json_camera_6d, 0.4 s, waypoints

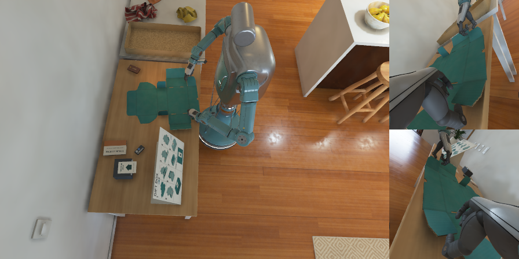R -48 -409 1837, -11 46 88, -55 71 -44, 26, tips 15 18 107, 17 74 108, 6 44 74. L -13 -86 1695, -13 35 93, 71 69 -16, 25, tips 15 -18 107, 16 -74 107, 6 -44 74. Base. Camera 1544, 6 -40 -91
{"right": {"position": [-0.048, -0.409, 1.837], "rotation": [0.828, 0.532, -0.177, -0.549, 0.708, -0.444], "gripper": 0.026, "thumb": [0.015, 0.018, 0.107], "index": [0.017, 0.074, 0.108], "middle": [0.006, 0.044, 0.074]}, "left": {"position": [-0.013, -0.086, 1.695], "rotation": [0.695, -0.636, 0.335, 0.707, 0.687, -0.164], "gripper": 0.025, "thumb": [0.015, -0.018, 0.107], "index": [0.016, -0.074, 0.107], "middle": [0.006, -0.044, 0.074]}, "base": [0.000, 0.000, 0.000]}

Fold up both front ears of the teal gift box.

{"right": {"position": [-0.043, -0.387, 1.804], "rotation": [0.826, 0.533, -0.180, -0.552, 0.704, -0.446], "gripper": 0.023, "thumb": [0.018, 0.021, 0.105], "index": [0.017, 0.073, 0.108], "middle": [0.006, 0.044, 0.074]}, "left": {"position": [-0.015, -0.125, 1.689], "rotation": [0.693, -0.639, 0.334, 0.710, 0.686, -0.160], "gripper": 0.023, "thumb": [0.019, -0.021, 0.106], "index": [0.016, -0.074, 0.107], "middle": [0.007, -0.044, 0.074]}, "base": [0.000, 0.000, 0.000]}
